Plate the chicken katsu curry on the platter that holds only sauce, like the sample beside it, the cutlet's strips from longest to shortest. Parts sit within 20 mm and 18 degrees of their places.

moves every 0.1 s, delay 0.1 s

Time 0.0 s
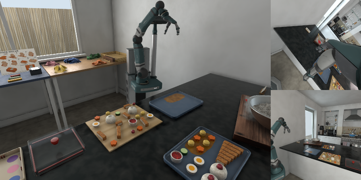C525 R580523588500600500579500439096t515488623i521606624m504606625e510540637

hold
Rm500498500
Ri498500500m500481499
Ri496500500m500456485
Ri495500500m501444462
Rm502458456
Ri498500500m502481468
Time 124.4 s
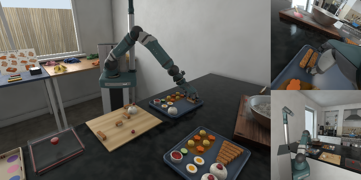C525 R599622477525595518560500420043t515507624i515585625m507543569e506518524

Rt501499500i500501500
Rt501497500i500504500
Ri500503500
hold
Rt500501500i500502500m500500502
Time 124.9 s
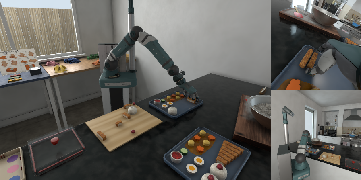C525 R599622477525595519560500420047t515504624i515588625m507543569e506518524

Rt500501500i500501500m500500504
R500497500m500500504
R500487500m500500503
R497476498499500500500m500500502
R482470489497499502500
R466472480495499504500
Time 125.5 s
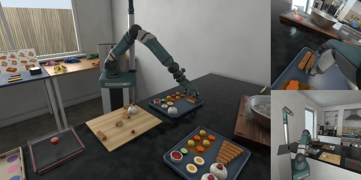C525 R598615476525595518560499420047t515504624i515589625m507543574e504516525

R453482472493499505500
R446494467492499506500
R444499465492499507500
R443500464492499507500
R442500464493500507500
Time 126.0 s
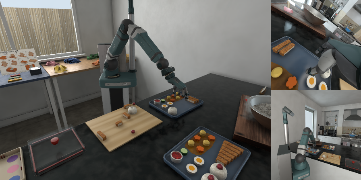C525 R572609460515599506562495421047t515504624i515589625m507543574e491508525

R442500464493500508500
R442500463493500508500
R442500463493500508500
R441500463494501509500
R441500464494501509500
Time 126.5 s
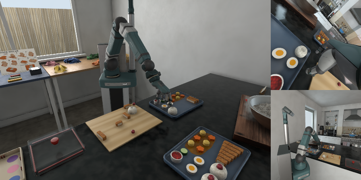C525 R543610442502600493562493422047t515504624i515589625m507543574e480504522

R441500463495501509500
R441500464495500510500
R441501463495500510500
R441501463495500510500
R442500463496501510500
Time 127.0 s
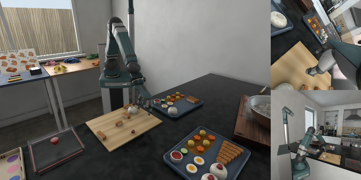C525 R513610423485598484563497422047t515504624i515589625m507543574e472505517

R442500464497500510500
R441500464497500510500
R441500464497499510500
R441500464497499510500
R443501465498499510500
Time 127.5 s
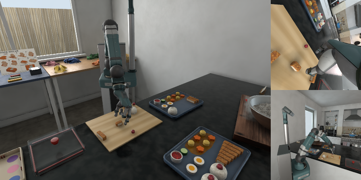C525 R480610402467592478563505422047t515504624i515589625m507543574e463509506

R450501469498499509500
R461500476499499507500
R478499487499499504500
R491500496
hold
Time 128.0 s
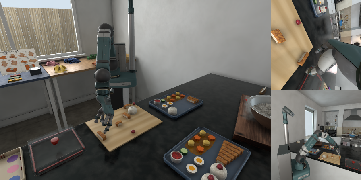C525 R463610392458588477563510423047t515504624i515589625m507543574e459514500

hold
R500511500t500501500i500499500
R500522500
R500528500
R500526500501501500500
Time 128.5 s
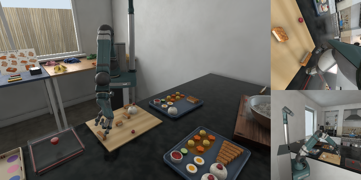C525 R463616392458588476563510423046t515505624i515588625m507543574e459515498

R500517501
R500508500
hold
R500501500500500500500
hold
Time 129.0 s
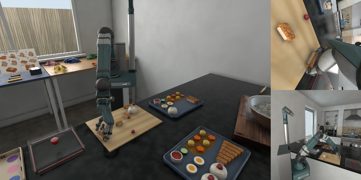C525 R463622392458588477563510423046t515505624i515588625m507543574e459518495

hold
Rt500506500i500493500
hold
Ri500494500
Rt500500501i500498500
Rt500504500i500495500m500500499
Rm500500497
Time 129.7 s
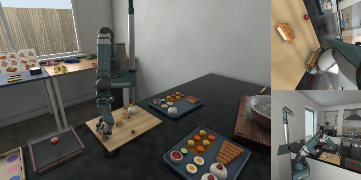C525 R463622392458588477563510423039t515509625i515583625m507543574e459518495

R500500500500501499500
R500499499503506495500t500504500m500500497
R500499498506513491500m500500497
R500499497508521485500
R499499497510529481500
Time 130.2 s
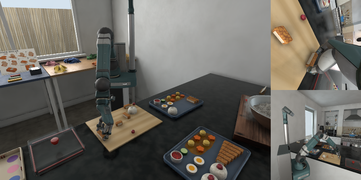C525 R463622392462591485557509418038t515510624i515582625m507543570e459519494

R499499497509534479500
R499500498506536478500
R499500499503536478500
R499500501500536479500
R499501502498536478500
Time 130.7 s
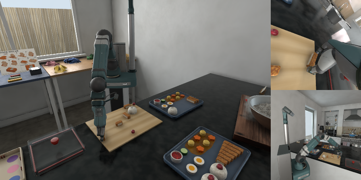C525 R464622392498600509505509401037t515510624i515581625m507543569e457522492

R498502502495535478500
R498502502494530480500
R499499503494523484500
R500488502496514490500
R503476503498505496500
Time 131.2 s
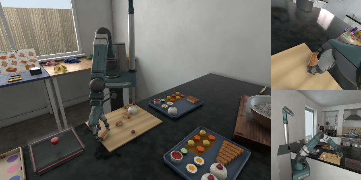C525 R465622392535593492454510412037t515510624i515581625m507543569e456519495

R519470512499497500500
R537473523500492501500
R551484531501489502500
R557495534501487502500
R560500536501486501500
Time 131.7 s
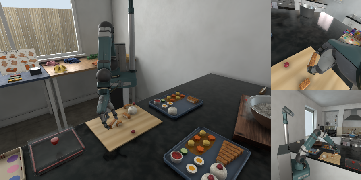C525 R481610403538592493461509408037t515510624i515581625m507543569e462509507

R562501537501486501500
R563501537501485501500
R563501537501485501500
R563501537501485501500
R563500537501485501500
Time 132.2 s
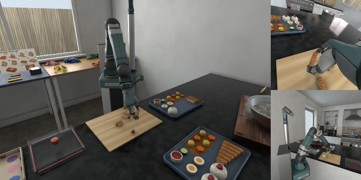C525 R509611420537593503483510402037t515510624i515581625m507543569e469506513

R564501538501484501500
R563501538500484501500
R564501538500484501500
R564500538500484501500
R564500538500484501500
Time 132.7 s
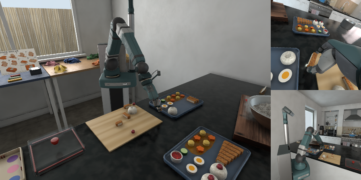C525 R543611441531594514514510401037t515510624i515581625m507543569e481506519

R563501539500485501500
R563501539500485501500
R563501538500485501500
R564500539500486501500
R562500538500487500500
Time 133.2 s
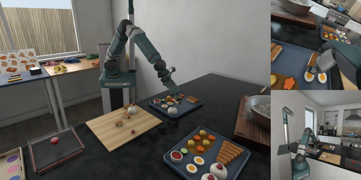C525 R571611458525595521537511408037t515510624i515581625m507543569e491509522

R553501533500489500500
R541501526500491500500
R524500516
R509499507
R502499502
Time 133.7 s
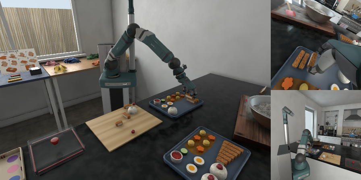C525 R594612473519595525553511416037t515510624i515581625m507543569e502514524

hold
R501502500
R500510500
R499518500
R499523500
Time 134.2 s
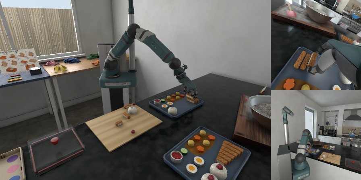C525 R595613473520595525553511416037t515510624i515581625m507543569e503515524

R500522500
R500515500
R500507500
hold
hold
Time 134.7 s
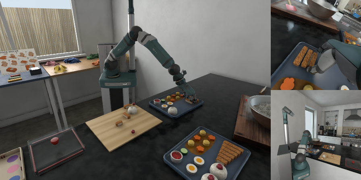C525 R595622473520595525553511416037t515510624i515581625m507543569e505519522

hold
Rt500502500i500498500
Rt500501500i500501500
R500500500t500498500i500502500
Rt500498500i500502500
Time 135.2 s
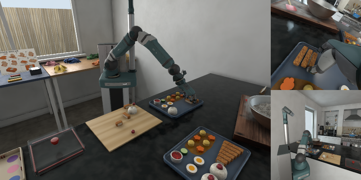C525 R595622473520595525553511416038t515510624i515582625m507543569e505519522

Rt500498500
hold
Rt500501500i500502500m500500502
Rt500501500m500500504
R500493500m500500504
R500482500
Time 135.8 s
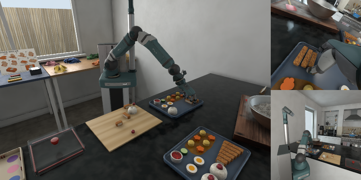C525 R595622473520595525553511416041t515508624i515585625m507543570e506519522

R491473497498498501500
R475469491496497503500m500500501
R459476485494496504500
R448487480493495505500m500500501
R442496478492494507500
